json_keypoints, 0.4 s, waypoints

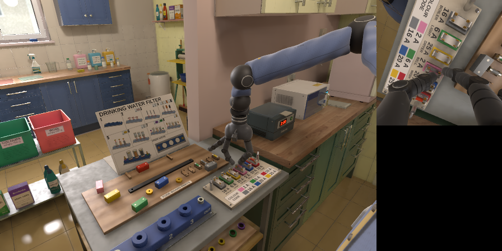R 659 -325 58, -1 0 -100, 89 46 -1, 65, tips 0 -16 177, 15 15 178, -15 129 153. Base. Camera 107 310 596, 75 -52 -41, -59 -81 -4
{"arm": {"points": [659.7, -325.3, 178.3, 620.7, -344.9, 58.6, 696.5, -305.7, 57.9], "thumb": [0.0, -16.2, 177.0], "index": [15.2, 14.5, 177.7], "middle": [-15.2, 128.7, 153.1]}, "base": [0.0, 0.0, 0.000]}

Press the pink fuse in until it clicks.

{"arm": {"points": [658.0, -326.1, 165.4, 619.0, -343.0, 45.5, 696.7, -308.6, 45.4], "thumb": [0.0, -16.6, 176.8], "index": [15.2, 14.4, 177.7], "middle": [-15.2, 128.4, 153.4]}}
